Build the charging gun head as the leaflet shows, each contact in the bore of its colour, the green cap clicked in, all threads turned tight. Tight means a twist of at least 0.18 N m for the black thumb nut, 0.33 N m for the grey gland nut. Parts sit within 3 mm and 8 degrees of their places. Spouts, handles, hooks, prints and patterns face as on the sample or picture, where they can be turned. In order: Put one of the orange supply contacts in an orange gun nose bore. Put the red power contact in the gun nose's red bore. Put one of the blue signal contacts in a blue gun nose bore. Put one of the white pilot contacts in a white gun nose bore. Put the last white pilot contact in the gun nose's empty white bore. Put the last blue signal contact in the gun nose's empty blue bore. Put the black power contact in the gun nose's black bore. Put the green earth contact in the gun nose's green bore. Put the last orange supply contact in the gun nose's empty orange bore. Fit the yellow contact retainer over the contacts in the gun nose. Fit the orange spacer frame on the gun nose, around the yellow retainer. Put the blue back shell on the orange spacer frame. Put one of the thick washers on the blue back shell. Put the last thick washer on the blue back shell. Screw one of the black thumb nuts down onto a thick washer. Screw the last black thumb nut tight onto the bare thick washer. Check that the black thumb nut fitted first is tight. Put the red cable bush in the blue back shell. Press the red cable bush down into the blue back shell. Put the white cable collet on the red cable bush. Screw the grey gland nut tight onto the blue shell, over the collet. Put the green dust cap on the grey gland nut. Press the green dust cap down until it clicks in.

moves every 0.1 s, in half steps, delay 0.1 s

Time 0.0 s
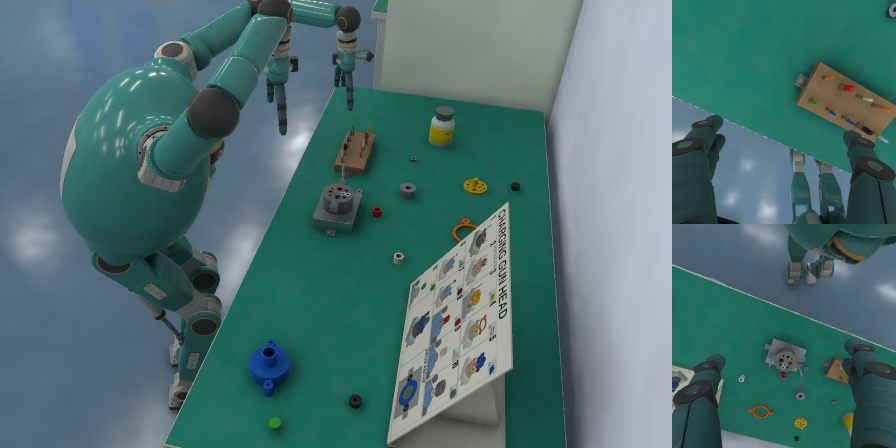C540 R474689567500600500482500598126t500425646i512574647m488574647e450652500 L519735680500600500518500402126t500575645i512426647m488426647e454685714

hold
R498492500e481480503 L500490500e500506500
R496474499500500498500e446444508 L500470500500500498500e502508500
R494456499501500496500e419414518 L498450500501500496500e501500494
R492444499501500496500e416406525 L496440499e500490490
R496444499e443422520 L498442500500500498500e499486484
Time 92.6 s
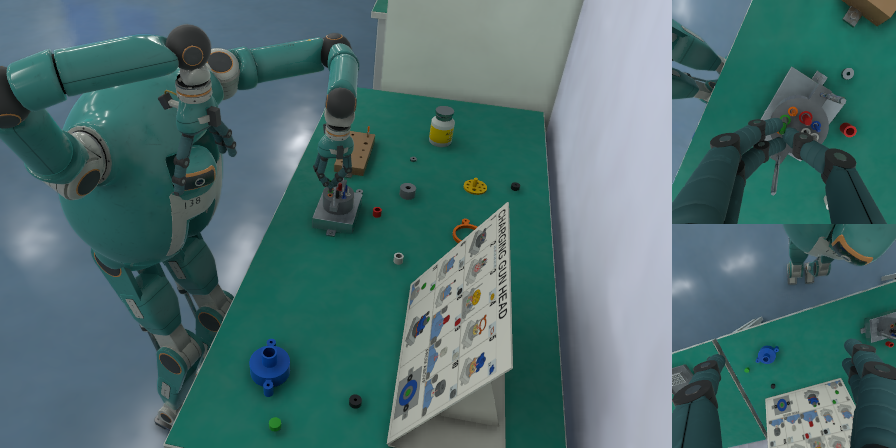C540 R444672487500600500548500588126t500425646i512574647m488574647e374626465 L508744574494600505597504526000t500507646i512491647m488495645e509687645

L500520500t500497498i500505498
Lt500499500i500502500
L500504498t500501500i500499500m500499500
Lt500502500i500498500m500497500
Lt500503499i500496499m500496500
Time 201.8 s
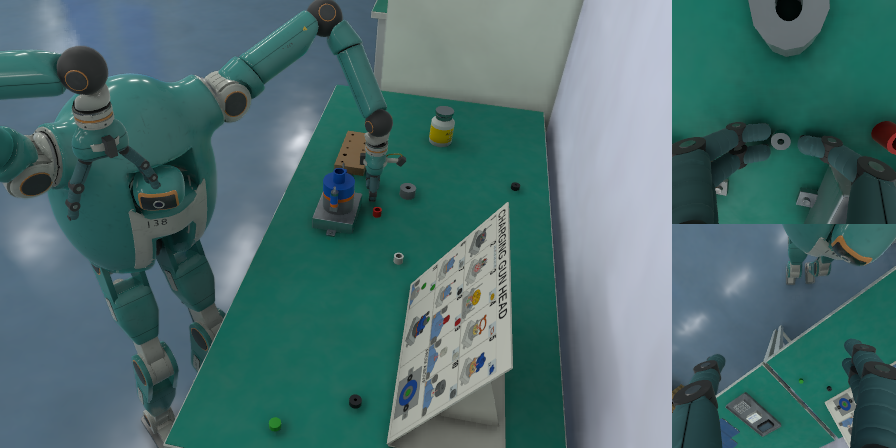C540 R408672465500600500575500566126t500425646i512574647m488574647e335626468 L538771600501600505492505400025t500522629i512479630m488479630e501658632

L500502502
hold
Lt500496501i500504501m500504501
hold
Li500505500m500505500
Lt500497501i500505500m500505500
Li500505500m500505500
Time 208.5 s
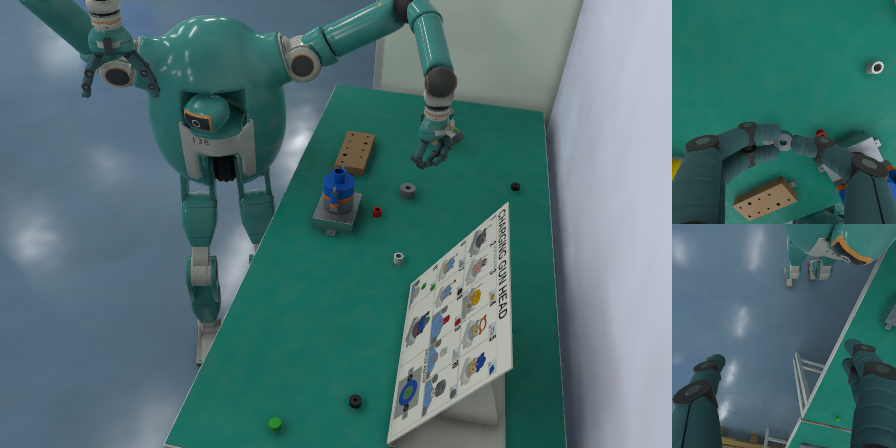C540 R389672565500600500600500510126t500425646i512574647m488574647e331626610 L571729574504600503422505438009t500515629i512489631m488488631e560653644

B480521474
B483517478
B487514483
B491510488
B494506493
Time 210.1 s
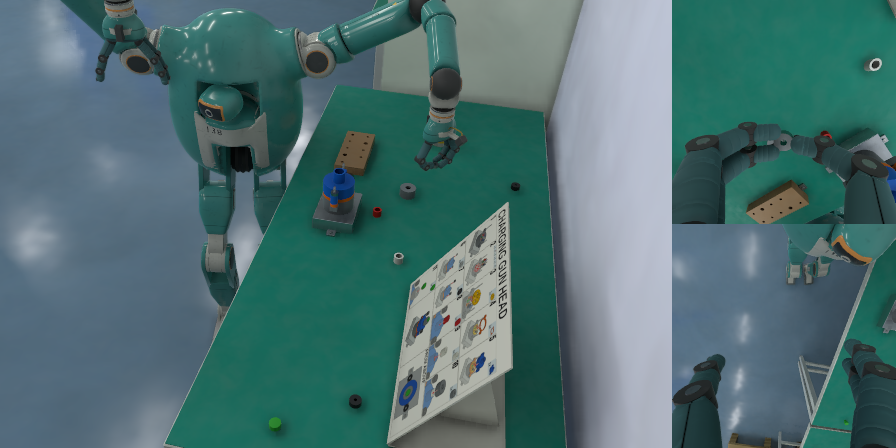C540 R392672578500600500600500501126t500425646i512574647m488574647e337626627 L570728573504600503416505446009t500515629i512489631m488488631e567651644

L419492520500516500500
L407490522500518500500
L402488523500520500500
L402488525500520500500
L404490525502520500500
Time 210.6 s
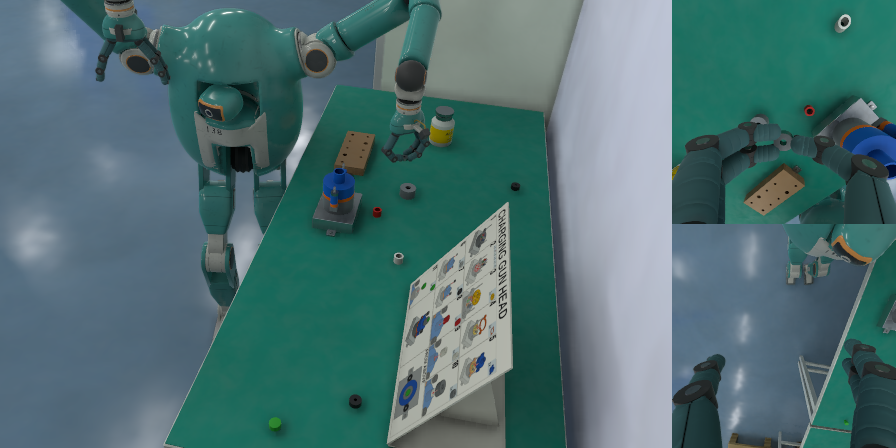C540 R391672578500600500600500501126t500425646i512574647m488574647e337626627 L549726578505600502409506460009t500515629i512489631m488488631e562644646

L402490525502520500500
L402490523500520502500e486486485
L404492523500520502500e475474481
L408500524502520502500
L434526516502516500500
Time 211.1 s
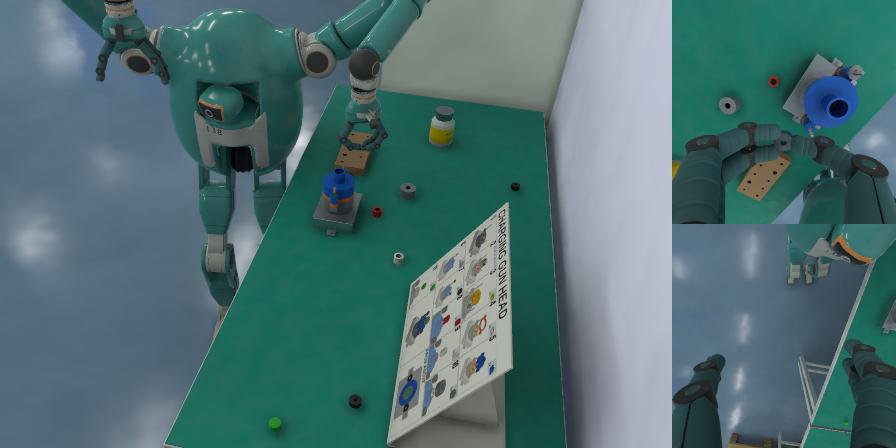C540 R391672578500600500600500501126t500425646i512574647m488574647e337626627 L522724585506600501403506478009t500515629i512489631m488488631e557638641

L462548507500514500500e486496463
L485548503e508518469
L498534500
L502516498
L500506500
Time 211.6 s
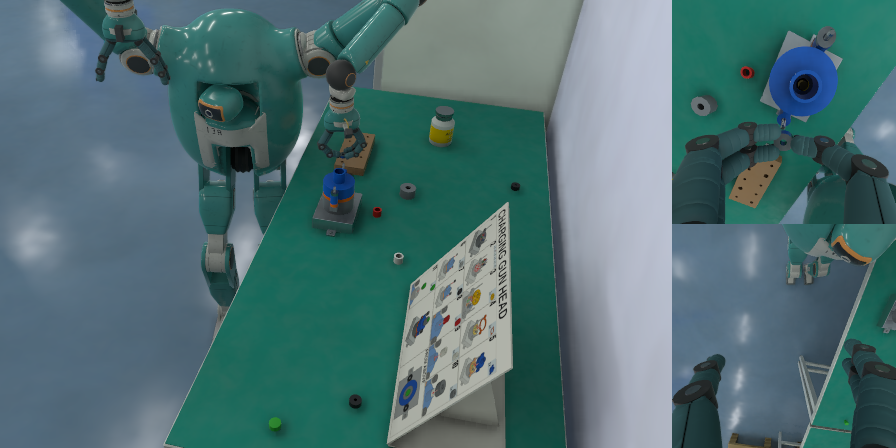C540 R392672578500600500600500501126t500425646i512574647m488574647e337626627 L515733587506600501401506486009t500515629i512489631m488488631e555638634

hold
Li500506497
hold
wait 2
L502506498
L503510496
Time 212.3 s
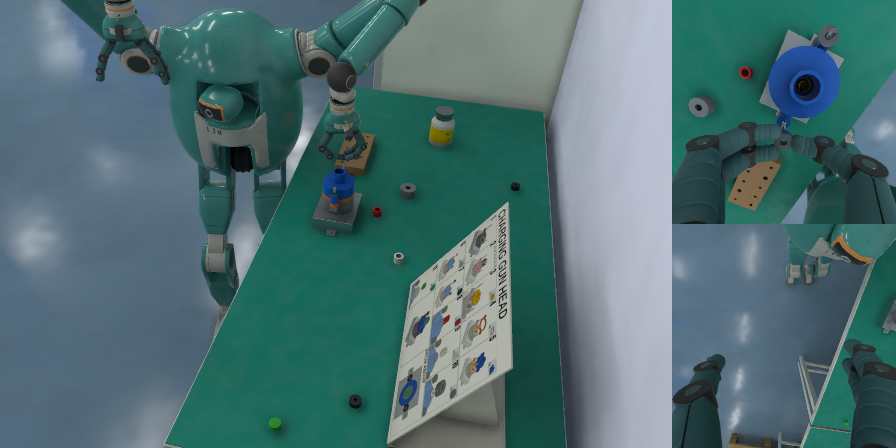C540 R391672578500600500600500501126t500425646i512574647m488574647e337626627 L515734587506600501401506486009t500515629i512489631m488488631e555639634

L503512496
L502512498
hold
L502502500498500500500
hold
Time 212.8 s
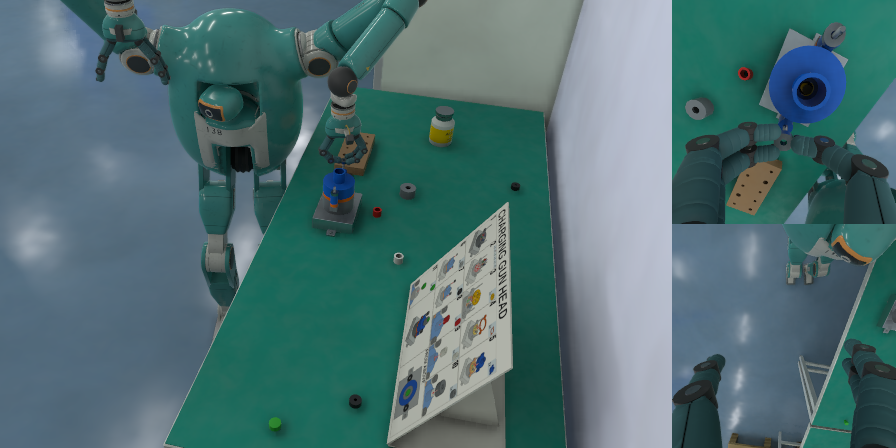C540 R391673578500600500600500501126t500425646i512574647m488574647e337626627 L516736586506600501401506486009t500515629i512489631m488488631e555639633

hold
hold
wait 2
L500502500498500502500
hold
L500504500
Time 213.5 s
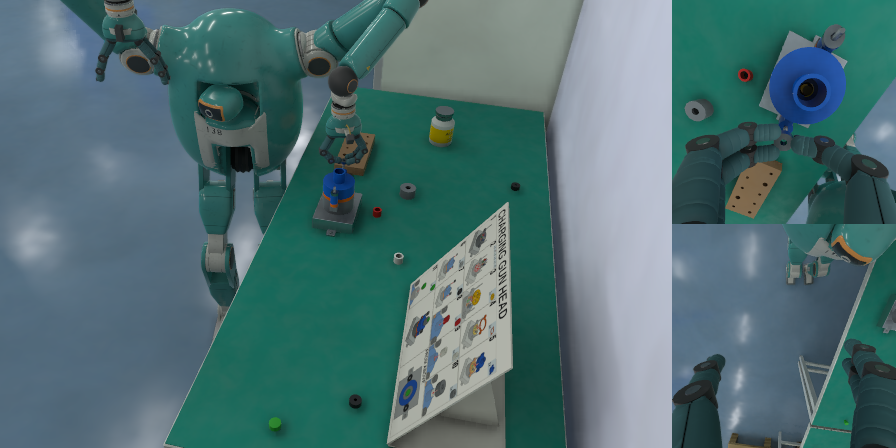C540 R391672578500600500600500501126t500425646i512574647m488574647e337626627 L516737586506600499401505486009t500515629i512489631m488488631e555639634

L500506500
L500506500
L500504500
L500506500
L500510500
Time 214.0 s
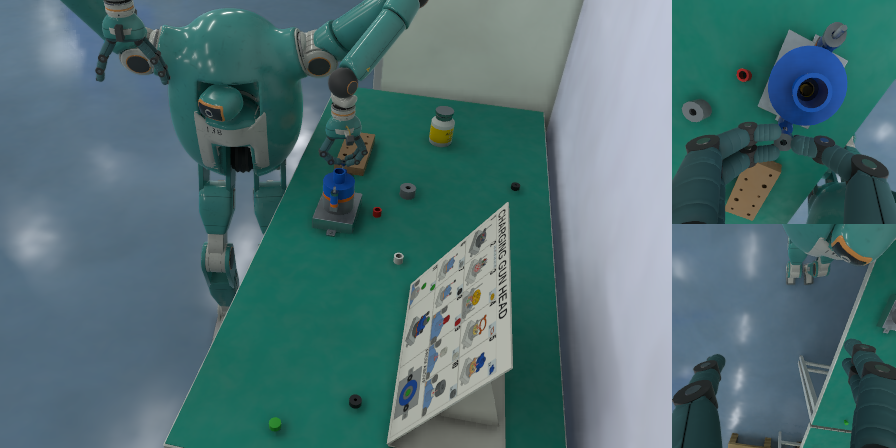C540 R391672578500600500600500501126t500425646i512574647m488574647e337626627 L516738586506600499401505486009t500515629i512489631m488488631e555639633

L500510500
L500510498
L500510498
L502510498
L502510498
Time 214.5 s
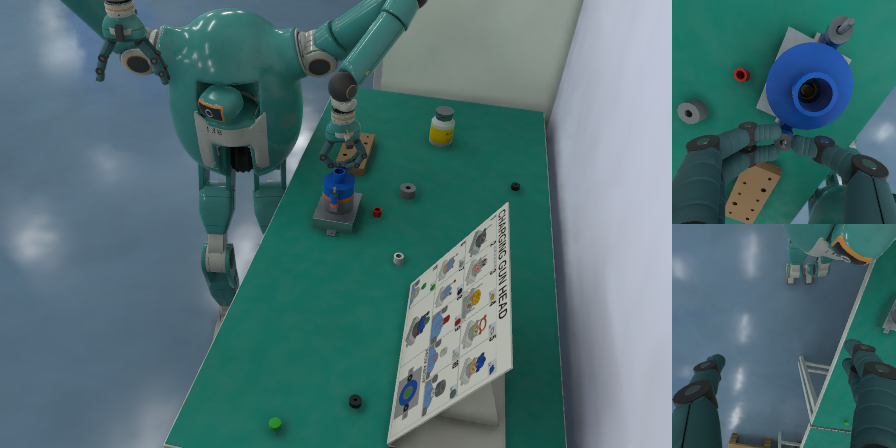C540 R391672578500600500600500501126t500425646i512574647m488574647e337626627 L516741586506600500401505486009t500515629i512489631m488489631e554639631

L500512498e505508493
L500498500e500500500
hold
hold
hold
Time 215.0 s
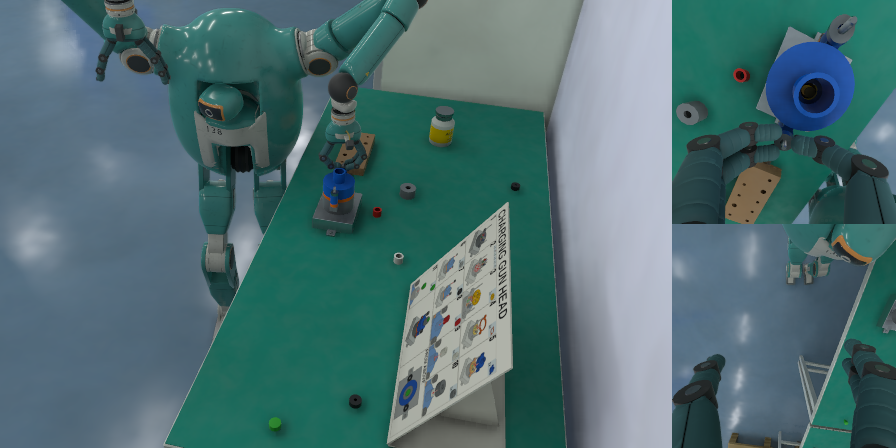C540 R391672578500600500600500501126t500425646i512574647m488574647e337626628 L516741586506600499401505486009t500515629i512490631m488488631e554639631

hold
hold
L500500498t500496498i500504498m500504498
Lt500499499i500501499m500501499
Lt500501500i500499500m500499500
Lt500503500i500497500m500498500
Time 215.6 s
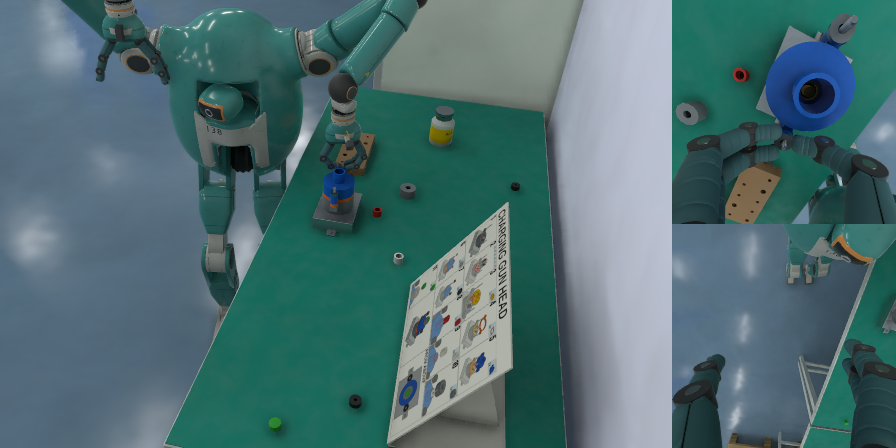C540 R391672578500600500600500501126t500425646i512574647m488574647e337626628 L516741586505600499401505486010t500516629i512490631m488488631e554639631

Lt500504500i500496500m500496500
Lt500505500i500494500m500494500
Lt500508501i500489500m500490500
Lt500505500
hold
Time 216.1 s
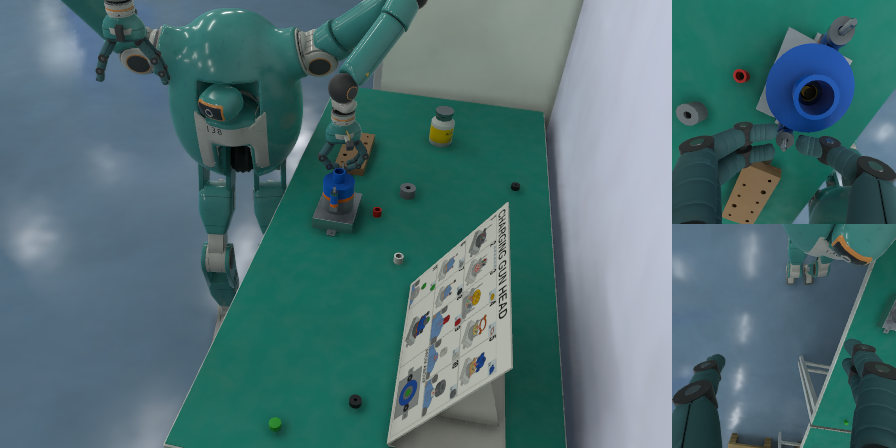C540 R391672578500600500600500501126t500425646i512574647m488574647e337626627 L516741586506600499401505486024t500523630i512482631m488481631e554639631

hold
hold
hold
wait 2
L500488500
L500476500
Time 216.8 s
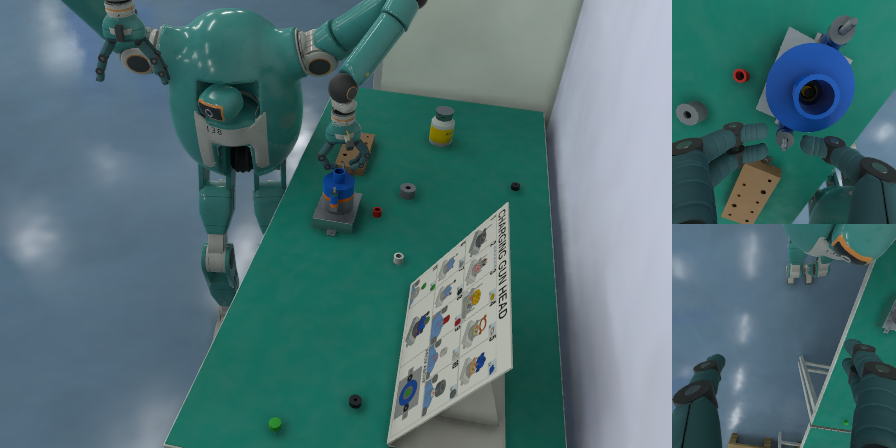C540 R391672578500600500600500501126t500425646i512574647m488574647e337626627 L516741586506600500401505486030t500524629i512477631m488477631e554639631

L500464500
L500456502
L500462500
L500478500
L500490500
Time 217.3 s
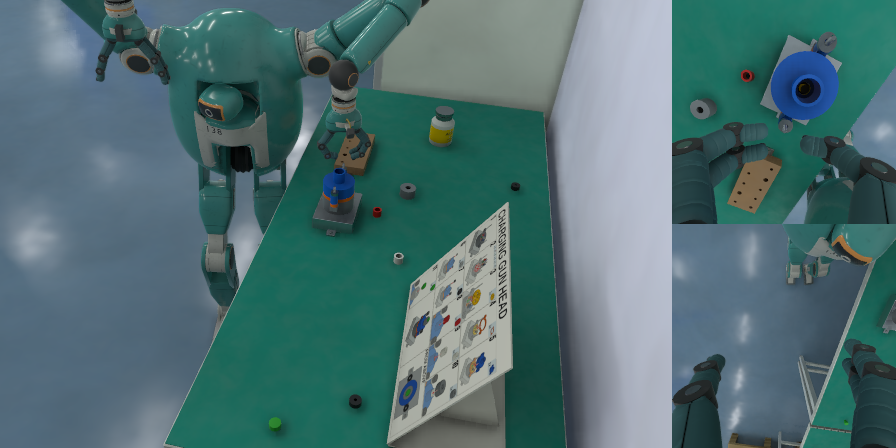C540 R391672578500600500600500501126t500425646i512574647m488574647e337626628 L516731586505600499401505486030t500524629i512477631m488477631e557640637

hold
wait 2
Lt500502502i500498502m500498502
Lt500511510i500487510m500487510
Lt500530518i500469517m500469517
Lt500541515i500461515m500461514
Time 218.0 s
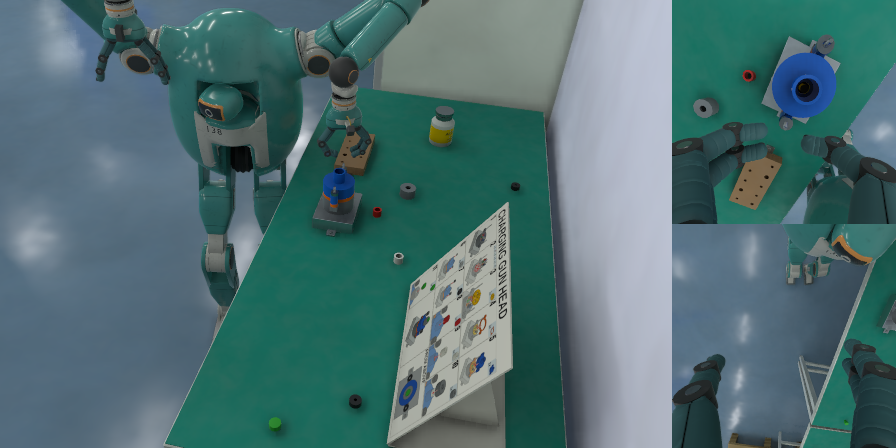C540 R391672578500600500600500501126t500425646i512574647m488574647e337626627 L516731586506600499401505486042t500530635i512471637m488470637e557640637

Lt500536507i500465507m500465507
Lt500523500
Lt500512498i500487498m500487498
hold
Lt500503499m500496499
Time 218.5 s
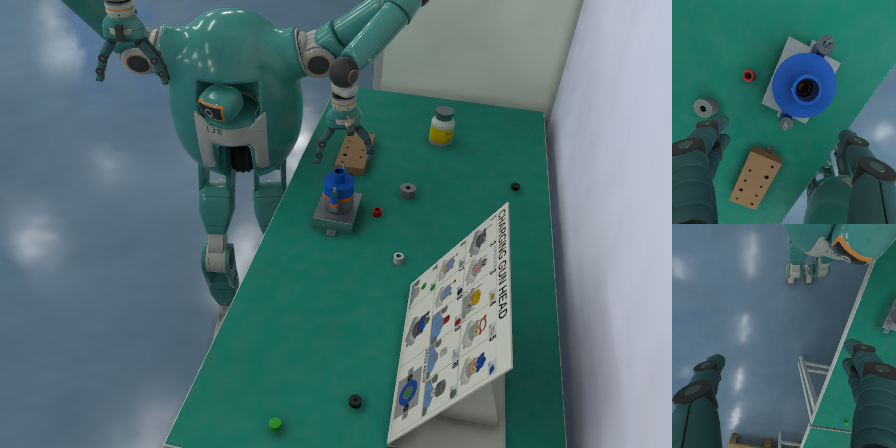C540 R391672578500600500600500501126t500425646i512574647m488574647e337626627 L516731586506600499401505486126t500574646i512428647m488428647e557640637

L502492500
L502476500
L516472503
L540478505
L555486508e533536543
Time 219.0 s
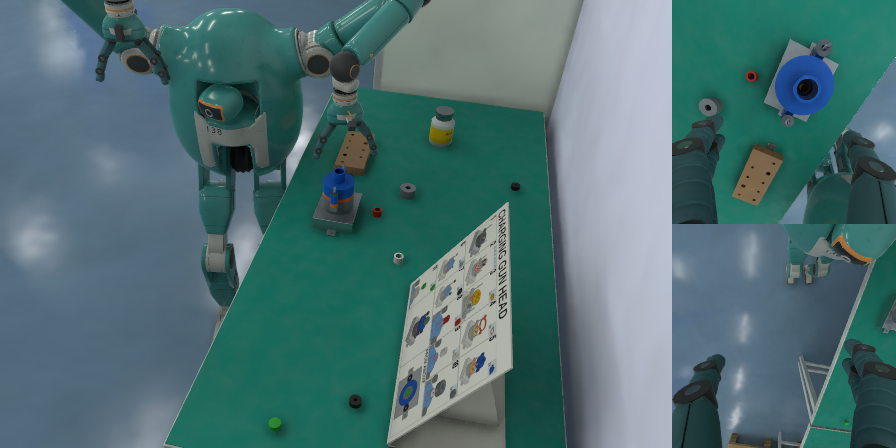C540 R391672578500600500600500501126t500425646i512574647m488574647e337626628 L518726586506600499401505486126t500575645i512426647m488426647e562645642

L561496509t500491500i500509500m500509500e503496549
L569504513500500500500t500488500i500512500m500512500e476464553
L577510514t500488500i500512500m500511500e479470549
L587518514t500491500i500511500m500510500e486484542
L599522514t500493500i500511500m500511500
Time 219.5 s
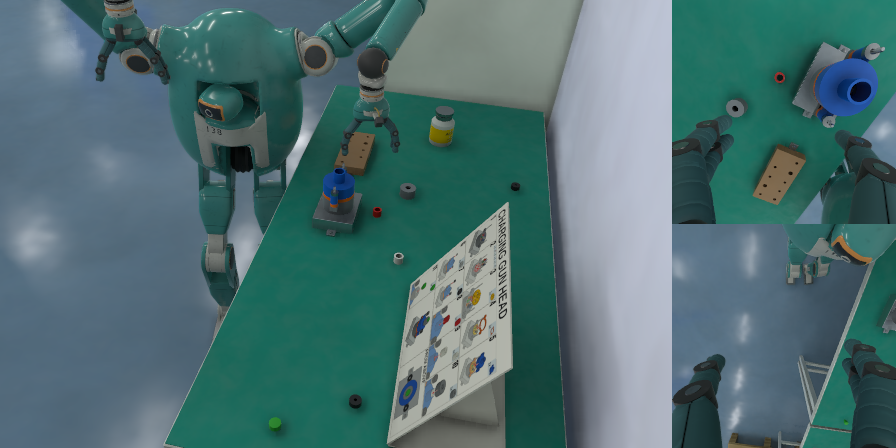C540 R391672578500600500600500501126t500425646i512574647m488574647e337626627 L537726589505600499401505486108t500563646i512438647m488438647e560641655

L607522517502498500500t500494500i500511500m500511500
L607522517t500494500i500511500m500511500
L605522517500500500500t500494500i500511500m500511500
L605522517t500493500i500511500m500511500
L607522517500498500500t500492500i500512500m500511500
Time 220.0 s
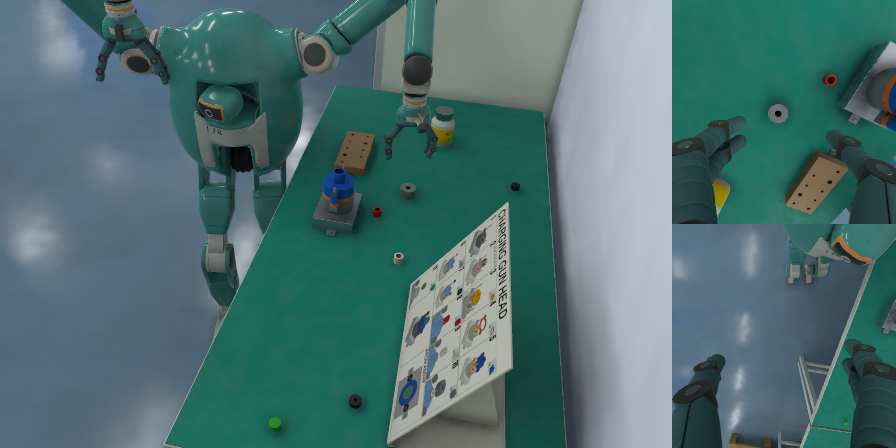C540 R391672578500600500600500501126t500425646i512574647m488574647e337626627 L568733594503600500401503485080t500553646i512456647m488455647e559640660

L605522515t500491500i500512500m500512500
L605522515500500500500t500491500i500512500m500512500
L605522517t500491500i500512500m500512500
L605522517500500500500t500491500i500506500m500511500
L605522517t500489500i500506500m500506500
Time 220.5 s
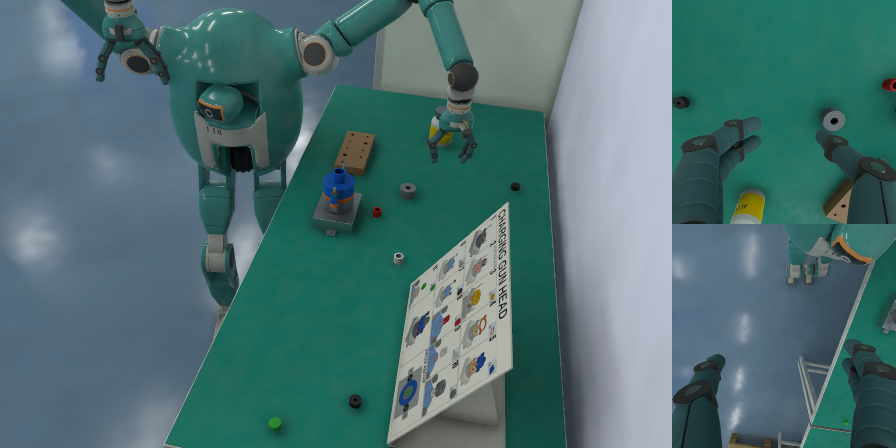C540 R391672578500600500600500501126t500425646i512574647m488574647e337626627 L594738598502600500401502484054t500541646i512471647m488470647e565647657

L605522515500498500500t500488500i500504500m500505500
L605522515t500488500
L605522515500500500500t500497499i500504499m500504499
L605520517500500500500t500497500i500501500m500501500
L597520516t500497500
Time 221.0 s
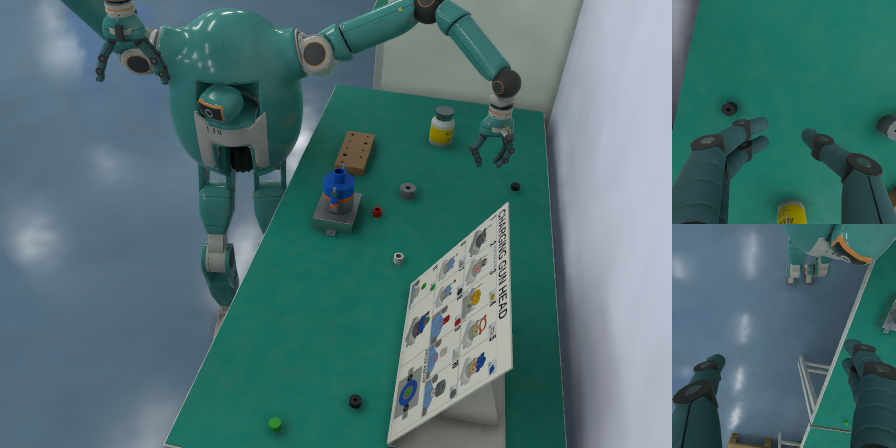C540 R391672578500600500600500501126t500425646i512574647m488574647e337626627 L625745603500600500401500483034t500529646i512476646m488477647e572661649

L591518515m500499500
L577524512500498500500
L552544507
L528560505
L514552503
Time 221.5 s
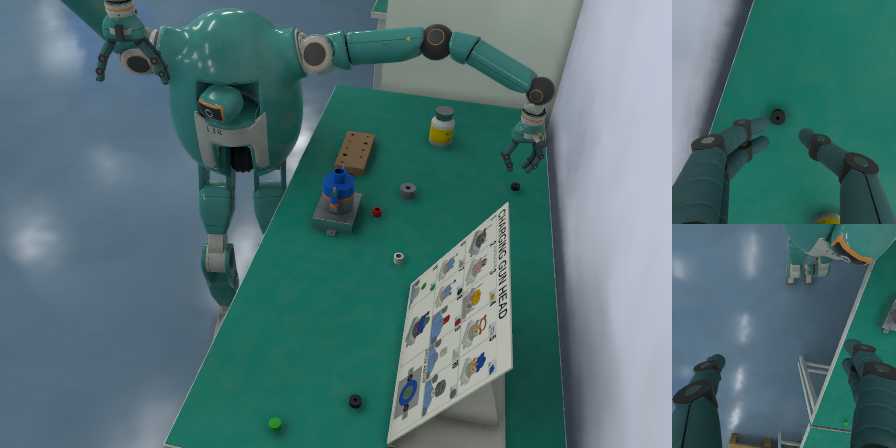C540 R391672578500600500600500501126t500425646i512574647m488574647e337626627 L641753605499600500402499483031t500525646i512476647m488476647e577681638

L504532501
L500514500
hold
hold
hold
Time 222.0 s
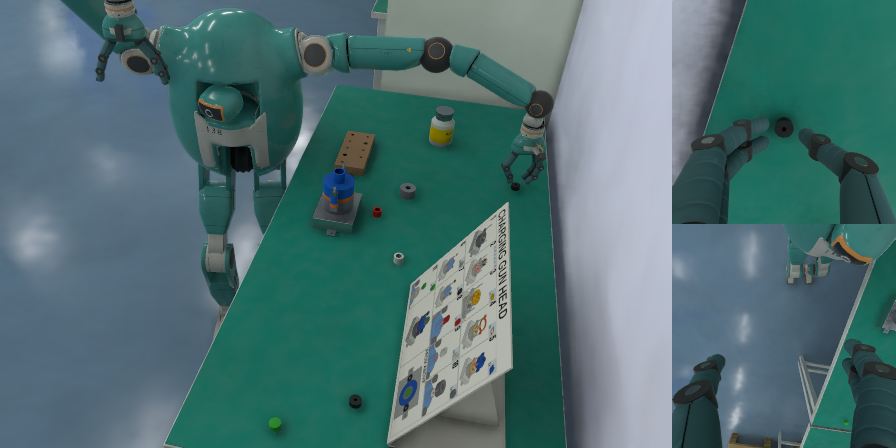C540 R391672578500600500600500501126t500425646i512574647m488574647e337626627 L642759606500600500402500483031t500525646i512476647m488476647e577683637

hold
L497514504
L495528507
L495532507
L498526502
L500516500
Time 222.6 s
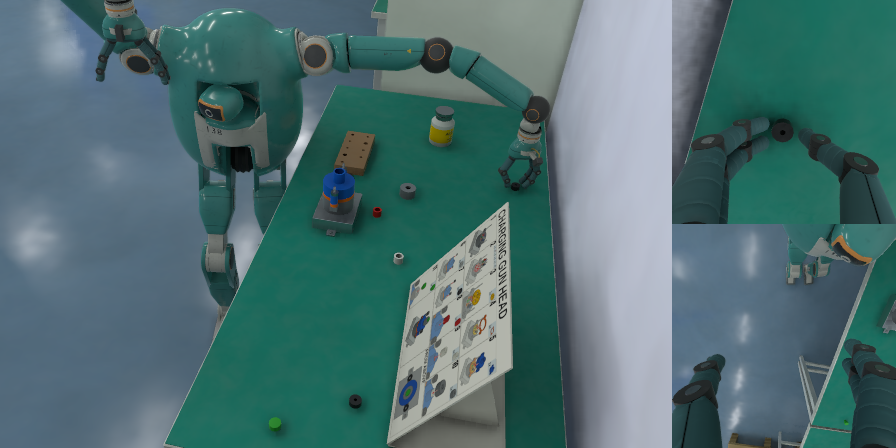C540 R391672578500600500600500501126t500425646i512574647m488574647e337626627 L641765607500600500402500483031t500525646i512476647m488476647e577685638

hold
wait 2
Lt500494500i500506500m500505500
hold
Lt500494500m500505500
Lt500494500i500506500m500505500
